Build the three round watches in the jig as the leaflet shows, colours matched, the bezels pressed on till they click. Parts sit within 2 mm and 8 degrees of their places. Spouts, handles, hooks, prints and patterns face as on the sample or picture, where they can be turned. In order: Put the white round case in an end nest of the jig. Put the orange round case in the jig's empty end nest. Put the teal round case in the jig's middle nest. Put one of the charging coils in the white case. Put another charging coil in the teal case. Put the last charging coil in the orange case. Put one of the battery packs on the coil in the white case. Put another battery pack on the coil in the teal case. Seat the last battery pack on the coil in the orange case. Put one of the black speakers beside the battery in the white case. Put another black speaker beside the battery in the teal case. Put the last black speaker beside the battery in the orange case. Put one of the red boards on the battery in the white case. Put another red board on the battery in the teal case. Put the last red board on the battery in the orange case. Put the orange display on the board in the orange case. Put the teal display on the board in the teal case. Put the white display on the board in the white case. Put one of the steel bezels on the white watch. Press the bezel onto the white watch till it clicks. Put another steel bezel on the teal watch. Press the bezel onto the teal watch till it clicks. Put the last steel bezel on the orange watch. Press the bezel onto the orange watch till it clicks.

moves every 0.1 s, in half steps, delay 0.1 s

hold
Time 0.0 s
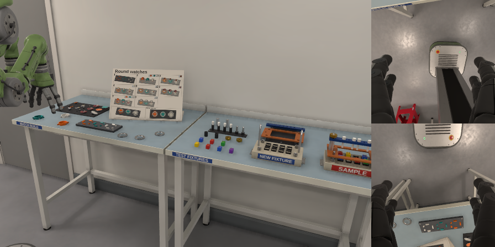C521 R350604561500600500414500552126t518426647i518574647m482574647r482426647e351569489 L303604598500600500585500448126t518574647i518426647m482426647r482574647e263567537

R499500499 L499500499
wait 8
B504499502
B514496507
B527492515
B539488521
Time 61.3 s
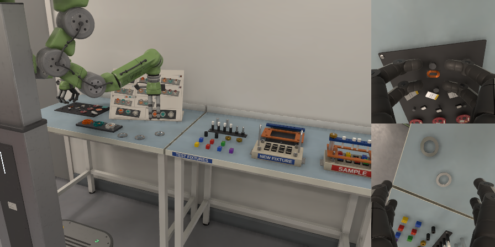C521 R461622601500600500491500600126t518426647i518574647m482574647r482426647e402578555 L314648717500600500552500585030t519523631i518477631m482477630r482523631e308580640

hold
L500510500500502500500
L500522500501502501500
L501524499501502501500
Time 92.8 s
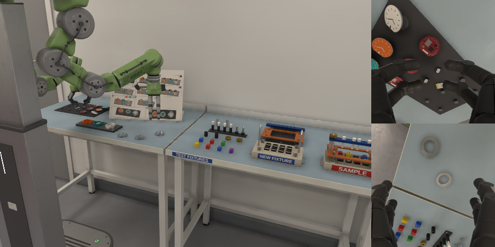C521 R462622601500600500491500600126t518426647i518574647m482574647r482426647e402578555 L340642695500600509408504461031t519524631i518476631m482476631r482524631e314595615

L438500579487468499500
L447506566490472499500
L466522542496482499500
L484534518
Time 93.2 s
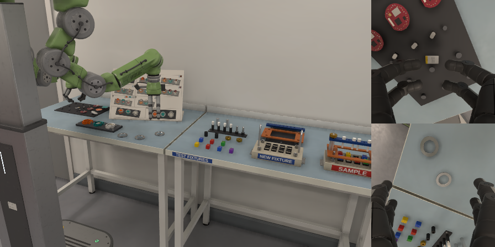C521 R462622601500600500491500600126t518426647i518574647m482574647r482426647e402578555 L327643710501600500419501442031t519524631i518476631m482476631r482524631e313587633

L496526502
L500508497501500501500
hold
hold
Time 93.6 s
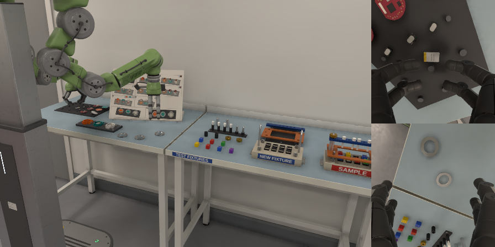C521 R462621601500600500491500600126t518426647i518574647m482574647r482426647e402578555 L326648711500600500419500441031t519524631i518476631m482476631r482524631e312586635

hold
hold
L500512500
L503522500
L503524500
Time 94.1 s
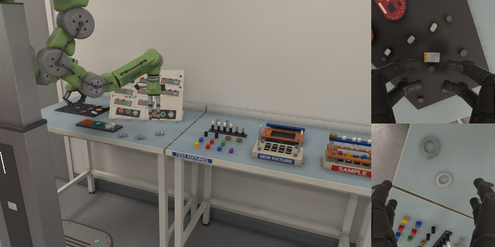C521 R462622601500600500491500600126t518426647i518574647m482574647r482426647e402578555 L327649711500600500419500441031t519524631i518476631m482476631r482524631e312586635

L503518500
L500516500
L499516499
L498510496
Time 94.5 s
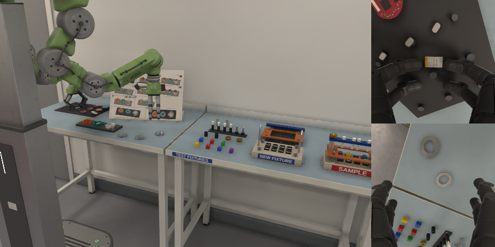C521 R462622601500600500491500600126t518426647i518574647m482574647r482426647e402578555 L327653712500600500419500441031t519524631i518476631m482476631r482524631e313586636

hold
hold
Lr500501500
Lt500496500i500503500m500503500r500497500
Lt500494500i500505500m500505500r500495500
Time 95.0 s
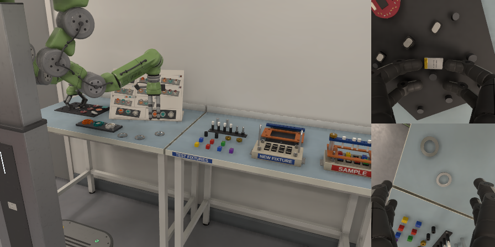C521 R462622601500600500491500600126t518426647i518574647m482574647r482426647e402578555 L327654712500600501419501441030t519523631i518477631m482477631r482523630e312586636

hold
Li500505500m500505500r500495500
Lt500502500i500502500m500501500r500499500
Lt500500499i500505498m500503498r500497498
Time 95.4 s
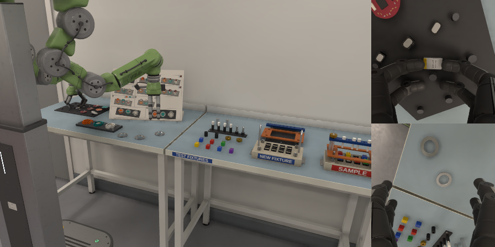C521 R462622601500600500491500600126t518426647i518574647m482574647r482426647e402578555 L327654712500600500419501441023t519519631i518480631m482482630r482518630e312586636

Lm500503498
Lt500496499i500505498m500504498r500496498
hold
Li500505499m500502500r500497500
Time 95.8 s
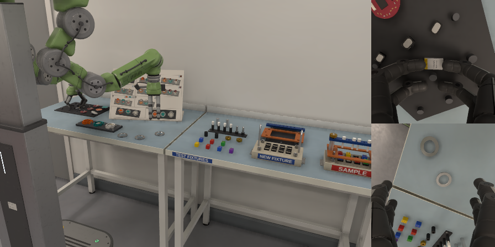C521 R462622601500600500491500600126t518426647i518574647m482574647r482426647e402578555 L327654711500600500419501441022t519519630i518481630m482486628r482514628e312586636

hold
L499496499
L500476497
L501452493
L510438474500496500500t500495498i500508497m500503499r500498499
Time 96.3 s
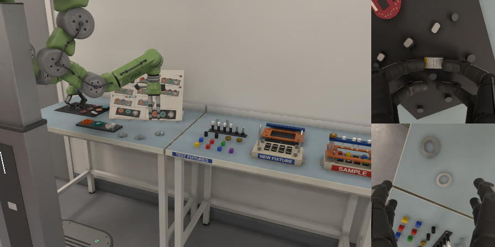C521 R462622601500600500491500600126t518426647i518574647m482574647r482426647e402578555 L327651711500600500419500441021t519519630i518482631m482486629r482513628e312587635

L522442450500490500500t500494498i500509497m500504499r500497499
L534464425500482500500m500504499r500497499
L543484409499478499500t500495498i500508497m500501500r500499500
L547498399499476499500t500496498i500506497m500498501r500501501
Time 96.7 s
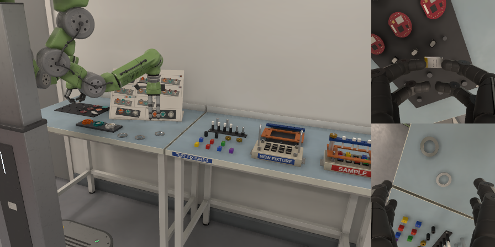C521 R462622601500600500491500600126t518426647i518574647m482574647r482426647e402578555 L332642700501600501425501434020t519519631i518482631m482490628r482510628e313592624

L547500399499476499500i500505498r500503502
L546500401499476499500t500497499m500497502
L546500401499476499500i500504498m500497501r500503501
L546500398499476499500t500498499e490524437
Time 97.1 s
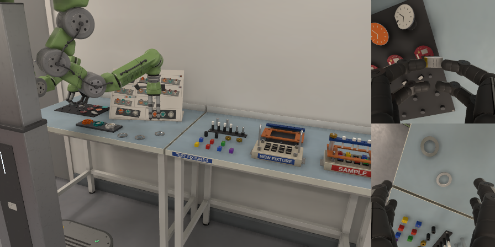C521 R462622601500600500491500600126t518426647i518574647m482574647r482426647e402578555 L343642680501600502437502422020t519519631i518482631m482487629r482512629e313597608

L544500399499478499500m500498501
L546500398499478499500i500503499r500501501
L546500401499476499500
L543504403499476499500
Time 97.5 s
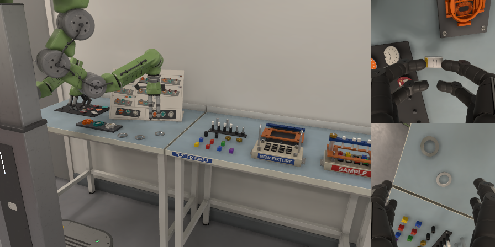C521 R462621601500600500491500600126t518426647i518574647m482574647r482426647e402578556 L351641662502600502449503414020t519519631i518482631m482485630r482514630e310600598

L539506414499478499500r500501500
L526520442497486497500
L513532468m500499500
L504526490
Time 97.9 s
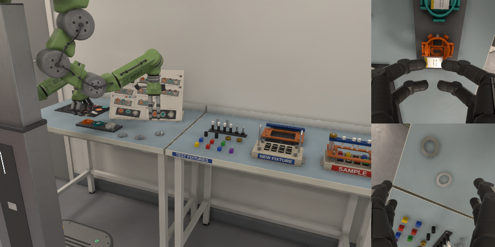C521 R462622601500600500491500600126t518426647i518574647m482574647r482426647e402578556 L360644644502600502463502407021t519519631i518482632m482485630r482515630e306602590

L500510497t500499499
L499500499
hold
Lt500498499i500503498m500501500r500499500
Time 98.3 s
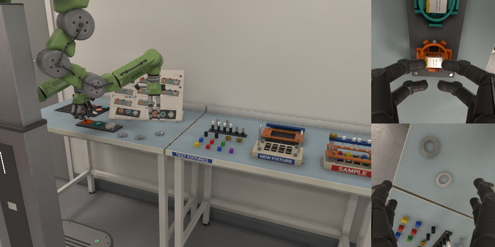C521 R462622601500600500491500600126t518426647i518574647m482574647r482426647e402578556 L360647644503600501463502407021t519519631i518482632m482484630r482515630e306602590

Lt500497499i500504498
L499500499503500503500m500502499r500498499
L499500501505500507500
L500500500506500511500r500500499
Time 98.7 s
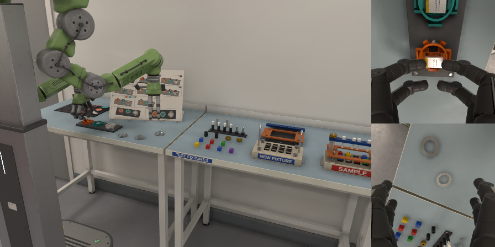C521 R462622601500600500491500600126t518426647i518574647m482574647r482426647e402578556 L360647644501600502463502407021t519519631i518482631m482486630r482514630e306602590

L499500499508500512500t500498499i500503498m500499500r500501500
L499504499509500511500
L499506499506500508500r500501501
L499506499503500506500
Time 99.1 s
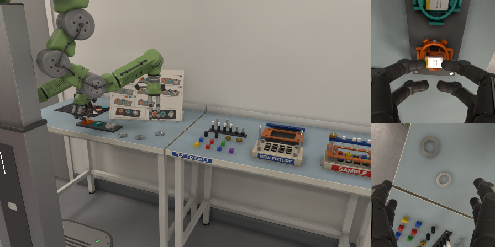C521 R462622601500600500491500600126t518426647i518574647m482574647r482426647e402578556 L360647644493599507463504407021t519519631i518482631m482485630r482514629e307602591

L497504500
Lt500497499m500501500r500499500
hold
hold
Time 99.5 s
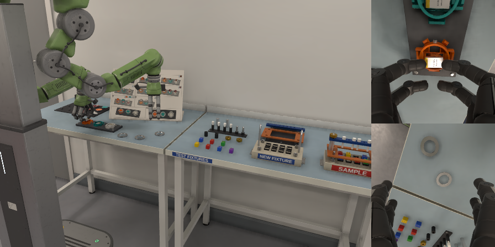C521 R462622601500600500491500600126t518426647i518574647m482574647r482426647e402578556 L360648644491599508463504407021t519519631i518482631m482485630r482514630e308602591

Lt500499499i500502499
Lt500501500i500501500m500499500r500501500
Li500499500m500498500r500502500
Lt500502500i500498500m500497500r500503500
Lt500504500i500495500m500494500r500506500
Lt500506500i500494500m500491501r500509501
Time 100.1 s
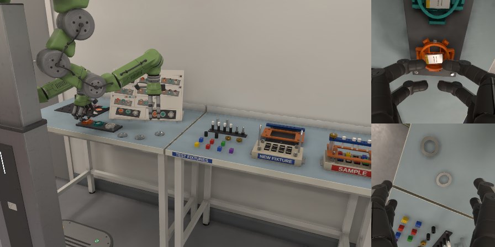C521 R462622601500600500491500600126t518426647i518574647m482574647r482426647e402578556 L360648644491599508463504407022t519520631i518481631m482484630r482515630e308602591

hold
Lt500502499
hold
Lr500501500
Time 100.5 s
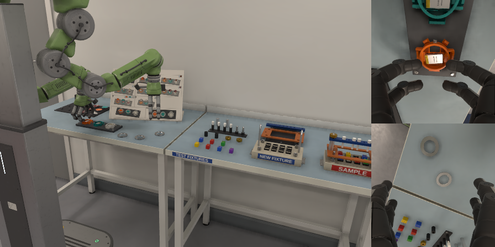C521 R462622601500600500491500600126t518426647i518574647m482574647r482426647e402578556 L360648644491599508463504407034t519525630i518476631m482476630r482524631e308602591

hold
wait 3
L500476497t500504500i500495499m500495500r500505499
L503458497500504500500
L504466496499522501500i500496500r500504500
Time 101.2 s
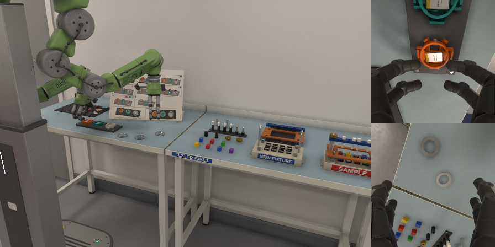C521 R462622601500600500491500600126t518426647i518574647m482574647r482426647e402578556 L360645644492599508462504407038t519527630i518473631m482473631r482527630e308602591

L504484496496540502500
L503494494494552500500
L503498497496556499500
L503498497496558499500
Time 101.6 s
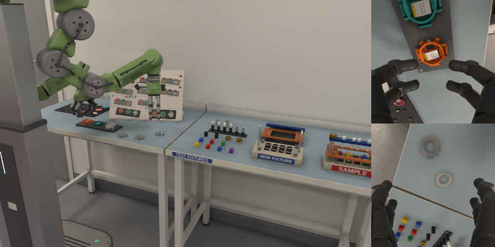C521 R462622601500600500491500600126t518426647i518574647m482574647r482426647e402578556 L361642643493599508437502422042t519529630i518471631m482471631r482529631e309601592

L503496497494558500500
L504498496494558500500
L504500496494558500500
L504500496496558499500
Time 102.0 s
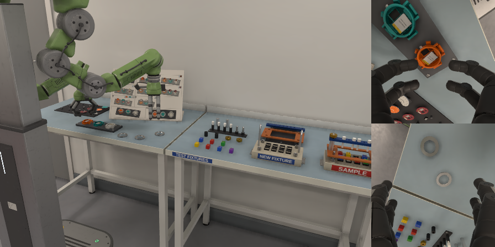C521 R462622601500600500491500600126t518426647i518574647m482574647r482426647e402578556 L363642643496600506411500455042t519529630i518471631m482471631r482529631e308600591

L504500496496556499500
L504500496496556499500
L503500497494558500500
L503500497494556500500
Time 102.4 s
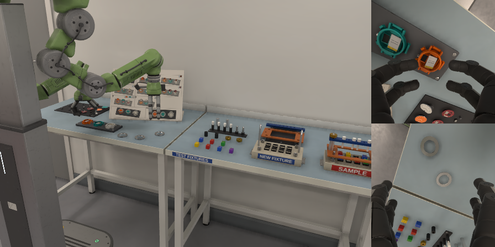C521 R462622601500600500491500600126t518426647i518574647m482574647r482426647e402578556 L364642642499600503400499501042t519529630i518471631m482471631r482529631e308600592

L503504497496552499500
L504516496496546499500
L504526496497536500500
L504518496500520500500
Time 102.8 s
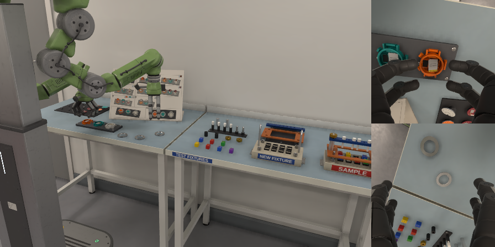C521 R462622601500600500491500600126t518426647i518574647m482574647r482426647e402578556 L365645642500600500406499534042t519529630i518471631m482471631r482529631e309600592

hold
hold
hold
L497512500499500499500
